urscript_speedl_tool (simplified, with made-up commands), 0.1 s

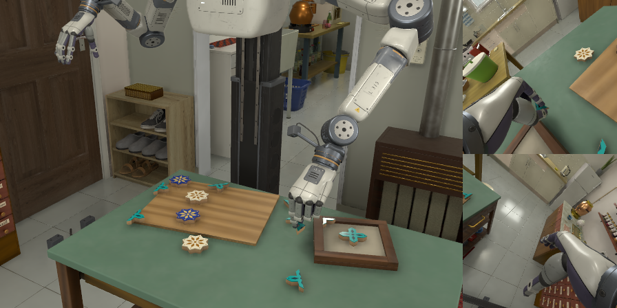R -468 303 1499, 0 100 0, -54 0 -84, 96, tips 15 -12 123, 21 106 124, 4 106 125, -13 107 122, -28 104 102. L 154 553 930, -8 99 7, 58 -1 82, 0, tips 15 -35 124, 16 -53 126, 7 -45 63, -10 -42 57, -22 -42 51. Base. Camera 631, 0 39 92, 100 -1 0

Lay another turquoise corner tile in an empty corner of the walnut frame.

right: speedl(in_tool([0.000, 0.000, 0.000, 0.00, 0.00, 0.00]), a=5)
right: rq_move(0)
right: set_thumb([0.000, 0.000, 0.000])
right: set_index([0.000, 0.000, 0.000])
right: set_middle([0.000, 0.000, 0.000])
right: set_ring([0.000, 0.000, 0.000])
right: set_little([0.000, 0.000, 0.000])
left: speedl(in_tool([-0.146, 0.180, -0.018, 0.09, 0.11, -0.61]), a=5)
left: rq_move(255)
left: set_thumb([0.000, 0.000, 0.000])
left: set_index([0.000, 0.000, 0.000])
left: set_middle([0.000, 0.000, 0.000])
left: set_ring([0.000, 0.000, 0.000])
left: set_little([0.000, 0.000, 0.000])
set_base([0.000, 0.000, 0.00])
